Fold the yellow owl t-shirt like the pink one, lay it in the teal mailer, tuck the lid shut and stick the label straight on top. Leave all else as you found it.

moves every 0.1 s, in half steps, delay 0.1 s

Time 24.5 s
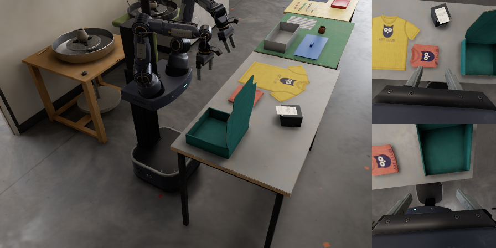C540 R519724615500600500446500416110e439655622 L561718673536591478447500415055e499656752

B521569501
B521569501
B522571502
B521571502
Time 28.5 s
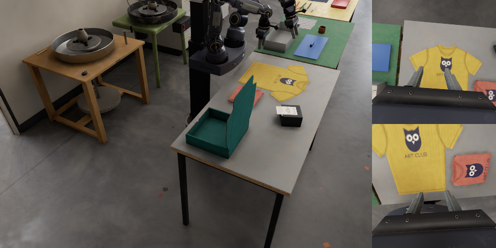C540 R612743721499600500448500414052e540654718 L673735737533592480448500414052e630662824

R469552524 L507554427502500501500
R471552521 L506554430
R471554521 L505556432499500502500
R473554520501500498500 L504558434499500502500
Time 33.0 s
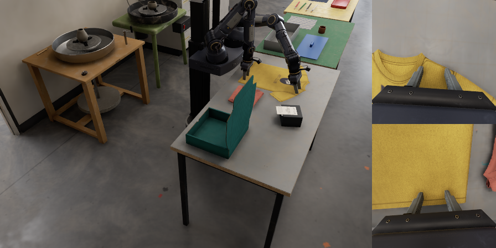C540 R595806733500600500449500414052e588670730 L676805684530594482449500414052e641716763

hold
R499502502500500500493 L499502502500500500493
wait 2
L499502502500500500504
hold
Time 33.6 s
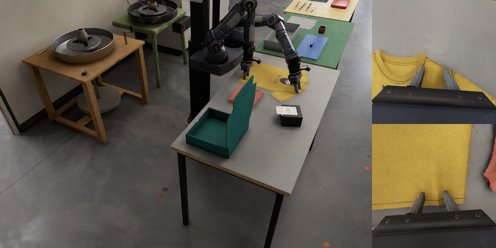C540 R595806733500600500449500414045e588670730 L676805684530594482449500414045e641717763

hold
R499502502500500500494 L496502503500500500494
R500502504 L498502504
R501502507500500500494 L501504507500500500490
R501502507 L502504508
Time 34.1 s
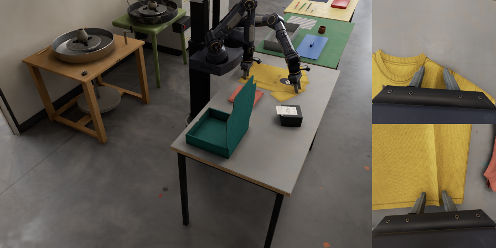C540 R595806733500600500449500414039e588670731 L676805684530594482449500414046e641716763

R501502507500500500495 L502502508500500500490
R502502508 L501502507500500500490
R502502508500500500494 L502504508502500501490
R502502508 L504504509502500501490
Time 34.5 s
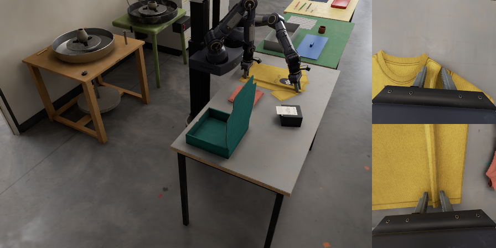C540 R596806734500600500449499414028e588670732 L677805685530594482449500414036e642716764

R503502506500500500494 L502502508
R503502506 L502502510
R503502506501500498494 L502502508500500500490e510504507
R502502508 L502502508500500500490
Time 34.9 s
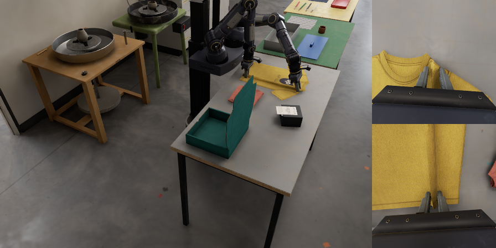C540 R597806735500600499449499414016e588670732 L678805686530594483449500414026e642715765

R502502508500500500495 L501504507500500500492
R502502508500500500495 L502502508500500500492
R502502508 L502502508
R502502508 L502504508500500500495
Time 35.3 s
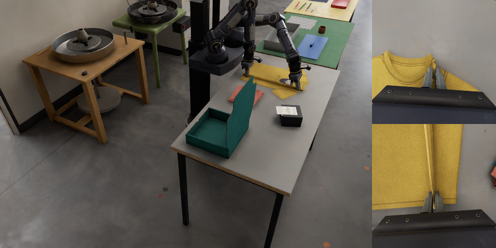C540 R597806736500600500449500414004e589670733 L678805687530594482449500414006e644715766

R502502508 L503504511
R502502508500500500490 L503504511
R502502508 L502504508
L502504505
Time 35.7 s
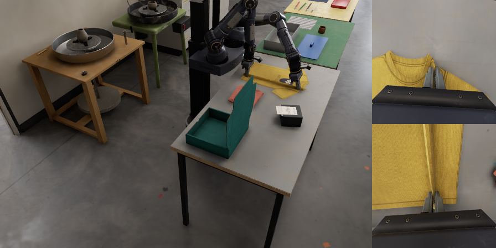C540 R598806737500600500449500414004e589670734 L679805689530594482449500414004e645714767

hold
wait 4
R499500502 L500500504
R500496504 L502496505
R502488505503500499500 L502488505503500499500
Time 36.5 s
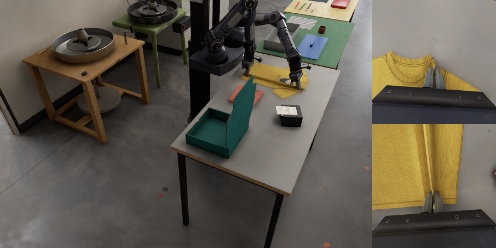C540 R598806738500600500449500414004e589670735 L679805689529594482449500414004e645714767

R501480507 L501480507
R502472508504500497500 L502470508504500497500
R505466512504500497500 L505466512504500497500
R508460515506500497500 L508458515505500496500
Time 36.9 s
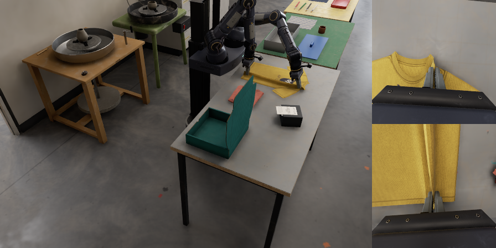C540 R599803739501600501449502414004e585667732 L680802691530594484449502414004e645712768

R508456518506500497500 L508454518506500497500
R509454521506500497500 L510452519506500497500
R511454522507500495500 L511452522507500495500
R513454523507500495500 L514452525507500495500
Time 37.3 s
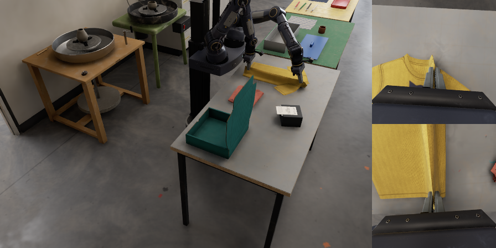C540 R601794742503600506449507414004e574662727 L682793694532594488449507414004e644706770

R514454525507500495500 L514452525507500495500
R514454528509500496500 L514454528509500496500
R516456529509500496500 L514456528507500495500
R518458530506500497500 L516458529506500497500
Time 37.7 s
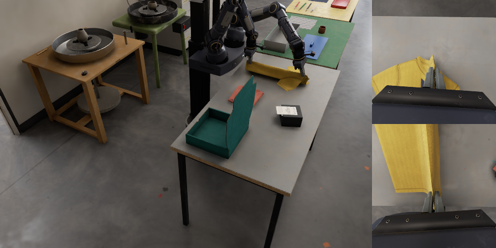C540 R604784747507599511449513415004e565658723 L685783699536593493449513415004e643699773

R517462532506500497500 L517462532506500497500
R518464535507500495500 L518464535507500495500
R516468534509500496500 L518466535507500495500e505484516
R520468535509500496500 L520466535509500496500e506486519
